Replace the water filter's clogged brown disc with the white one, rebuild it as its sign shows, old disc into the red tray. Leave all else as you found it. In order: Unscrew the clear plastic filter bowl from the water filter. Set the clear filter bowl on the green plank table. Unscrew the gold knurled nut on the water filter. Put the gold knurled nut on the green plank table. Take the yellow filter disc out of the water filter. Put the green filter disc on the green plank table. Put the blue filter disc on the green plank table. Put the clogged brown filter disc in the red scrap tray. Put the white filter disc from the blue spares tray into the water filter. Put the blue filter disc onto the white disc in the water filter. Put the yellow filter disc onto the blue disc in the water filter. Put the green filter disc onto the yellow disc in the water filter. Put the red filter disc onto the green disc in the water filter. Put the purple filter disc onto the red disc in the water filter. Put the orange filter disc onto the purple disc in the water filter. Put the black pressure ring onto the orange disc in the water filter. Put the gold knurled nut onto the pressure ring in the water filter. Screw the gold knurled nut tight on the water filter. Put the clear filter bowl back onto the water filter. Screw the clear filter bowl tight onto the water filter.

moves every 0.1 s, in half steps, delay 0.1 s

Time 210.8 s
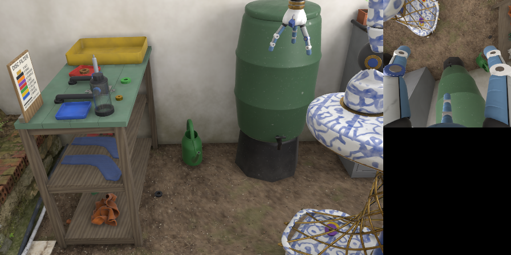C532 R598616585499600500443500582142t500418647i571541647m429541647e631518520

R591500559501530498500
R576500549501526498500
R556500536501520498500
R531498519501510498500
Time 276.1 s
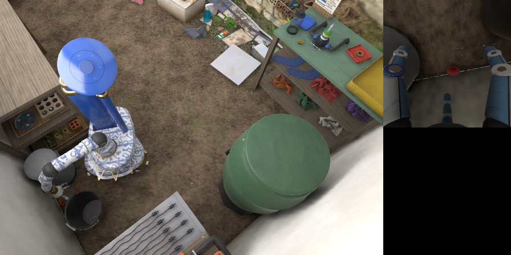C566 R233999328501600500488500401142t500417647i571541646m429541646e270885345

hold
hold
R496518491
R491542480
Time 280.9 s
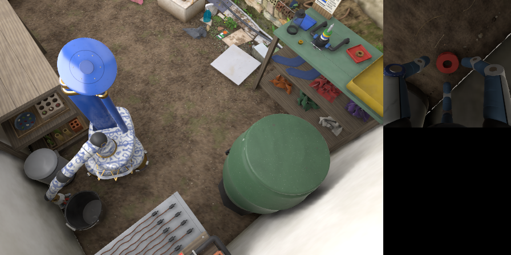C566 R224999318500600500423500437063t500458646i533519646m467519646e274922344

hold
hold
R500510502
R502518501
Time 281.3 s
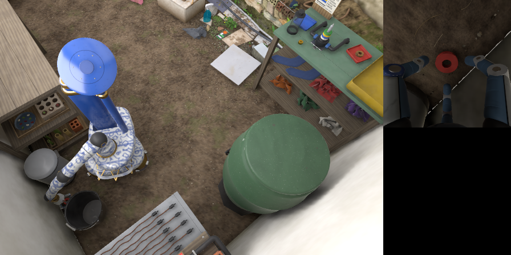C566 R224999318500600500423500437077t500453646i540523646m460523646e274923345

R502522501
R502522500
R500522500
R500520500
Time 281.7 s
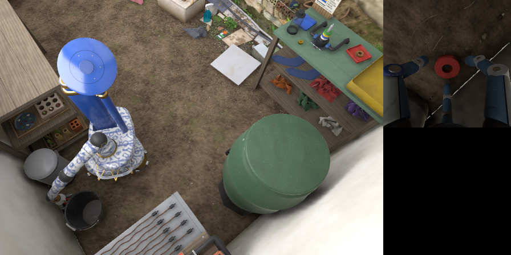C566 R225999318500600500423500437077t500453646i540524646m460523646e275929347

R500512500
hold
hold
R500500500t500503500i498498500m502499500
R500502500t500505500i496497500m504498500
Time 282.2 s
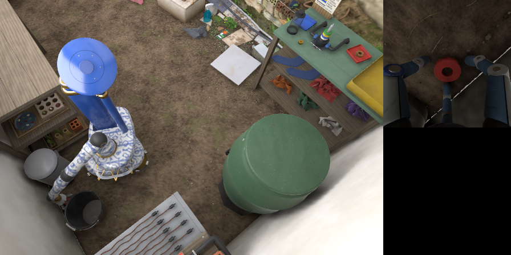C566 R225999318500600500423500437077t500453646i540523646m460523646e275931348

hold
Rt500505500i496498500m504498500
Rt500504500m504498500
Rt500504500i496498500m504498500
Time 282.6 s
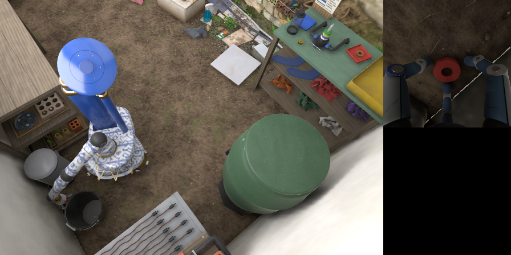C566 R225999318500600500423500437069t500459646i539522646m464521646e275931348

Rt500504500m504498500
Rt500504500i496498500m504498500
Rt500504500i496498500m504497500
Rt500504500i500500501m504497500
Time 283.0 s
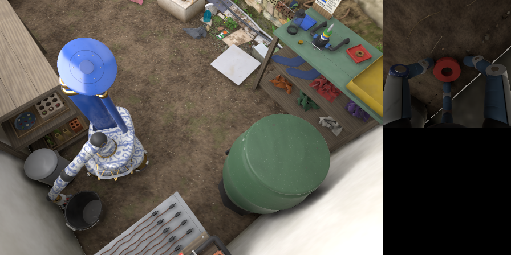C566 R225999318500600500423500437062t500464646i538522646m467519646e275931348

Rt500504500m504497500
Rt500504500m504498500
R500498502t500504500m504498500
R500482502t500504500m504498500
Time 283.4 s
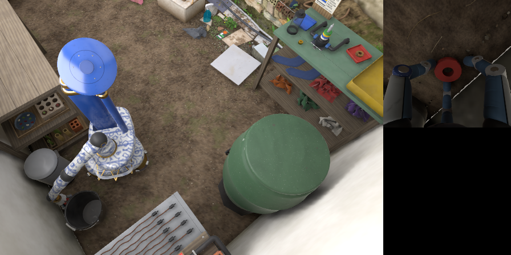C566 R225999318500600500423500437056t500468646i538522647m472516646e275931348

R502468500500490500500t500504500m504498500
R504462499500464500500t500504500i500500499m504498500
R507464502502438500500t500504500m504498500
R507470504502426500500t500504500m504498500
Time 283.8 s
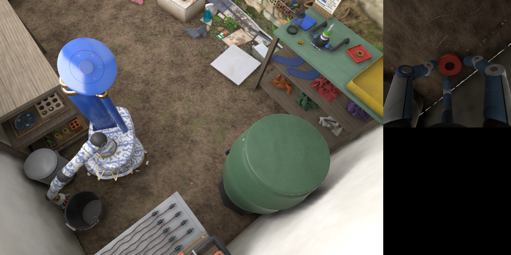C566 R226999319500600500441500419049t500473646i538522647m476514646e273920344

R505478503500422500500t500504500m504498500e495466495
R505482503500422500500t500504500m504498500
R507480502502422500500t500504500m504497500
R507480502502422500500t500504500m504497500
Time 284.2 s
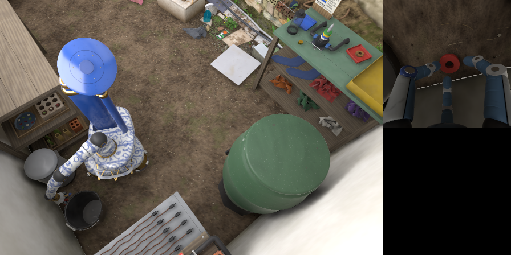C566 R227999319500600500496500400043t500478646i538522646m480512646e272912344

R507482502500422500500t500504500m504497500
R507482504500422498500t500504500m504498500
R505480503502420500500t500504500m504498500
R505482503502422500500t500504500m504498500
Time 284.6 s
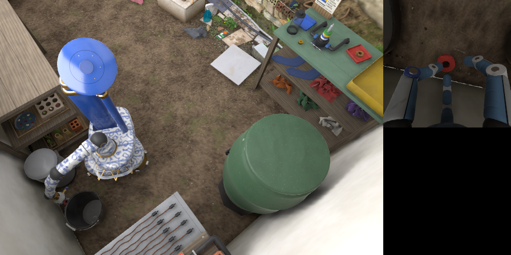C566 R228999320500600500553500415036t500483646i538522646m485509647e269906346

R507482504502424500500t500504500m504498500
R507482502500426500500t500504500m504497500
R507484502500432498500t500504500m504497500
R502490501500460500500t500504500m504497500
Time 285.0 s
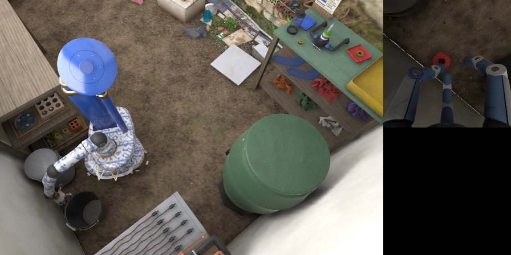C566 R230999320500600500590500456030t500488646i538522646m489506647e266901349

R500498502500488500500t500504500m505498500
R500500500t500504500m505498500
Rt500504500m505498499
Rt500504500m504498499
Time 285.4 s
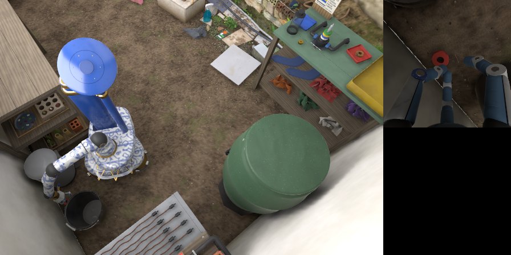C566 R230999320500600500592500461024t500492647i538522646m494504647e266900349

Rt500503499i495497500m505497498
Rt500503498m505496497
Rt500503499i498499500m502497499
Rt500503500i496498500
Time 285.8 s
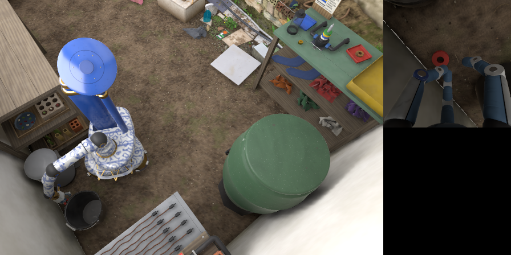C566 R230999320500600500592500461020t500493647i534520646m494505647e266900349

Ri496498500
hold
Ri496498500
Ri496498500
Ri496498500
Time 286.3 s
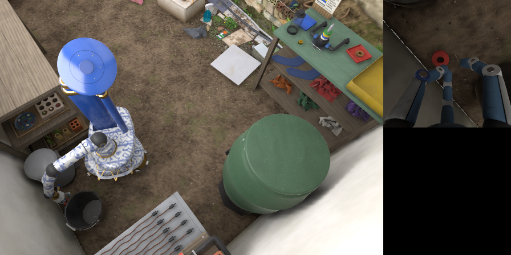C566 R230999320500600500592500461017t500494648i530518646m494505648e266900349

Ri496498500
Ri496498500
Ri496498500
Ri497498500
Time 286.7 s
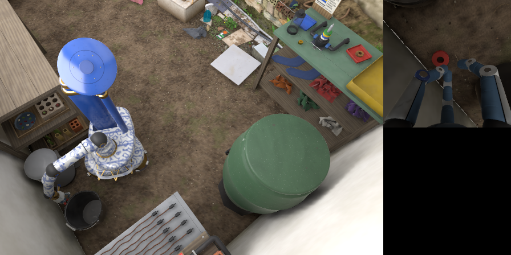C566 R230999320500600500592500461013t500494648i526515646m494505648e266900349

Rt500502499i497498500m502498499
R500500500t500492499i488492500m494502499
R498506499t500487499i493496500m489505499
R497512497t500483499i500499500m485507499
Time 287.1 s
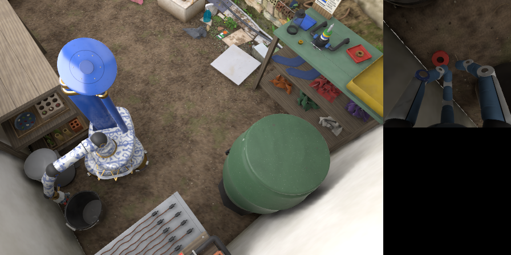C566 R230999320500600500592500461013t500488647i517510647m491506647e266901349

R495514495t500482500i509505500m483509500
R495514495t500482500i514508500m483510500
R495514495t500481500i516510500m483510500
R495514497t500482500i517510500m483510500
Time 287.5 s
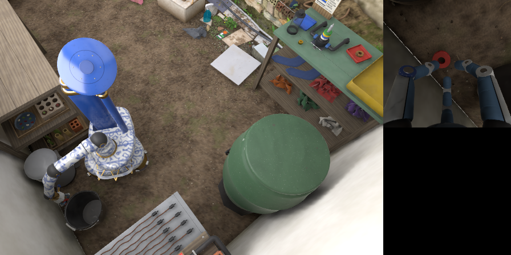C566 R229999319500600500592500461045t500469647i526515647m474515647e266906350

R493514496t500487500
R495514495
R495514495
R495514497
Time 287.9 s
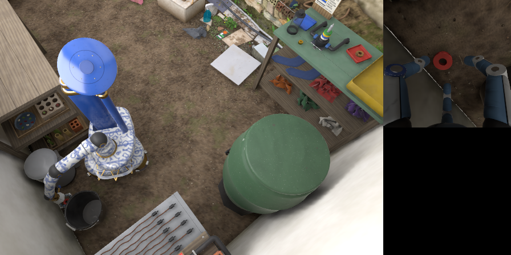C566 R228999318500600500592500461076t500453647i540523647m460523647e266911350

R493514496
R495514495
R495514495
R495514497
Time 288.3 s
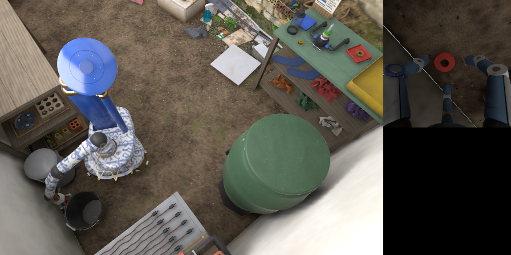C566 R226999318500600500592500461078t500453647i541523647m460523647e267916350

R495514497
R495514495
hold
hold
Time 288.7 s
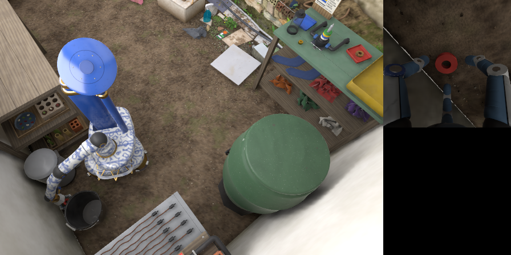C566 R225999317500600500592500461078t500453647i541523647m460523647e268920351

R500500500
hold
R500502500
R500508500
R500516500
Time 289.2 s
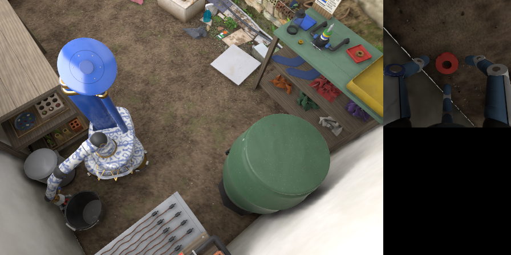C566 R225999317500600500592500461078t500453647i541523647m460523647e268921351

R498518500
R500520500
R500520500
R500518500
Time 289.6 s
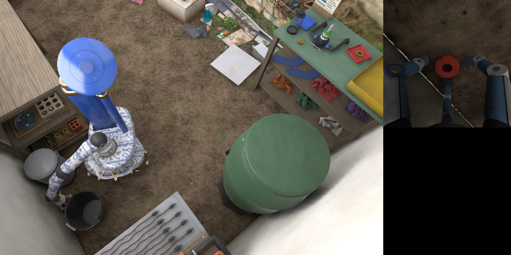C566 R225999317500600500592500461078t500453647i541523647m460523647e270928353

R500510500
R500504500
hold
hold
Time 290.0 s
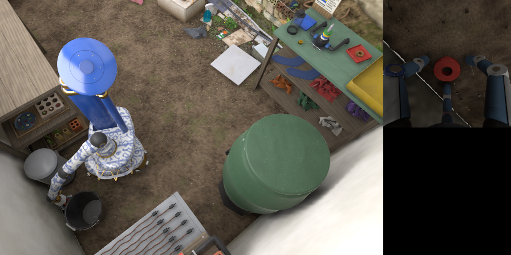C566 R225999317500600500592500461078t500453647i541523647m460523647e270930353

Rt500503500i498499500m502498500
Rt500505500i496498500m504497500
Rt500505500
R500498500502500500500t500505500i496497500m504498500
Rt500505500i496497500m505498500
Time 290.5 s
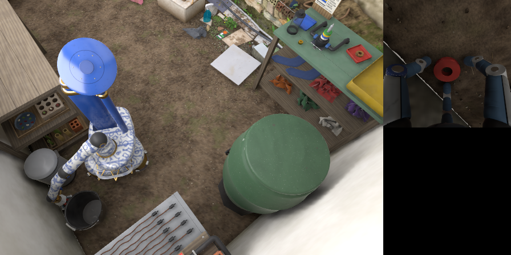C566 R225999317500600500592500461068t500459647i537521647m464521647e270930353

R500500500t500505500i496497500m505498500
Rt500505500i495498500m505497500
Rt500505500i495498500m504497500
Rt500505500i495498500m505497500
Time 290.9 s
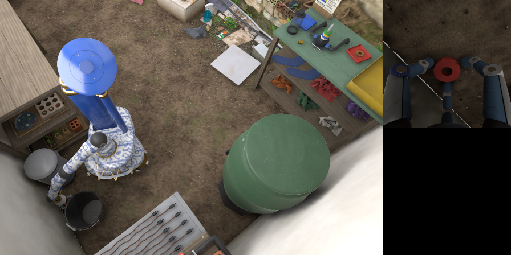C566 R225999317500600500592500461057t500464647i532519647m469518647e271931353

Rt500505500i496497500m505497500
Rt500505500i496497500m505497500
Rt500501500i496497500m501500500
Rt500505498i495497498m505497498
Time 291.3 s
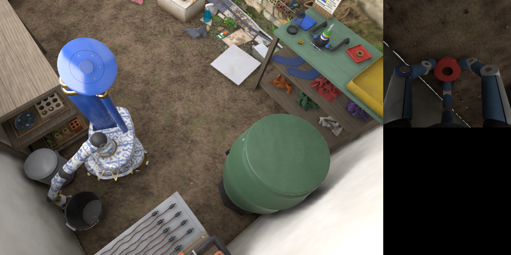C566 R225999317500600500592500461050t500467647i529516647m472517647e271931353

Rt500513495i485491494m516490493
Rt500521491i476486488m526485487
Rt500523491i473485487m528483486
hold
Rt500521492m526483487
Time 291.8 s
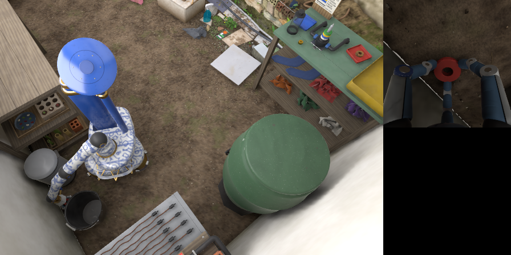C566 R225999317500600500592500461046t500470646i527516646m473516646e271931353

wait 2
R500482500
R500462502
R509448512
R518438522500500500500
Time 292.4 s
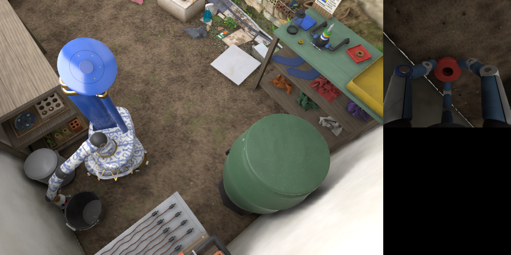C566 R226999318500600500592500461046t500470646i527516646m473516646e267919351

R524430529
R527426533500504498500
R523418527501510498500
R517410520501518498500e509402496
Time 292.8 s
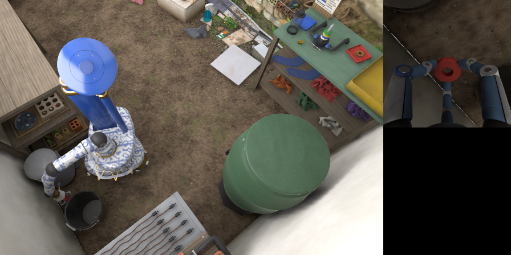C566 R231999324500600500591500458046t500470646i527516646m473516646e265895351

R512406514502524500500
R506400509502530500500
R505400505501532498500
R503398505501532498500
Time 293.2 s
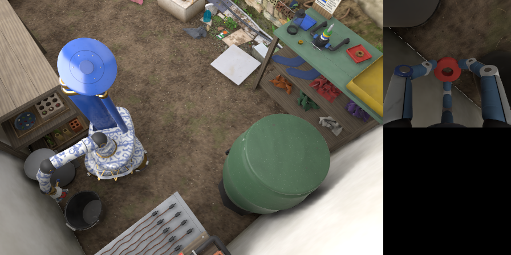C566 R233999326499600500580500440046t500470646i527516646m473516646e269874351

R503400505500532498500
R503398505500532498500
R503398505502532500500
R503398505502532500500
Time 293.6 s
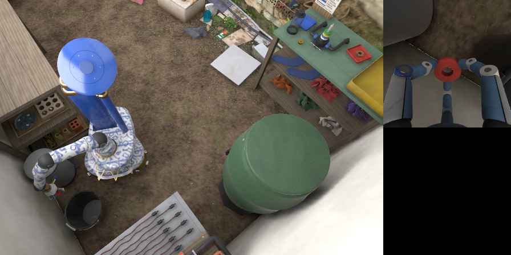C566 R234984328499600500563500423046t500470646i527516646m473516646e276857354

R503400505501532498500
R503398503500532498500
R503398503500532500500
R503402505502530500500
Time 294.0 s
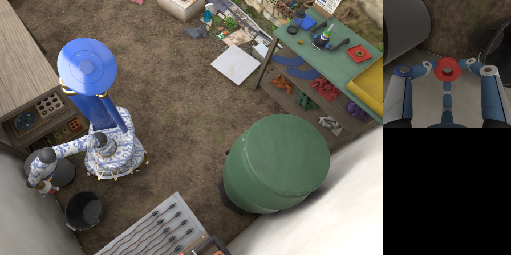C566 R234962329499600499543500410046t500470646i527516646m473516646e286843358

R503420503501524498500
R501438504500520498500
R500466502
R500488500
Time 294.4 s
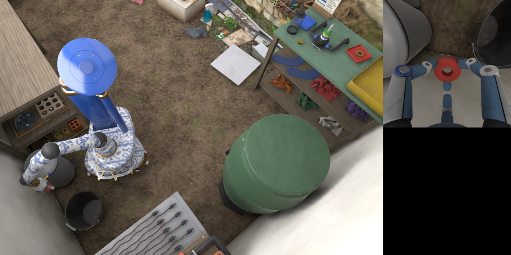C566 R235948329500600499530499404046t500470646i527516646m473516646e291836362

R498498500502500500500
R498500500
hold
R502498500
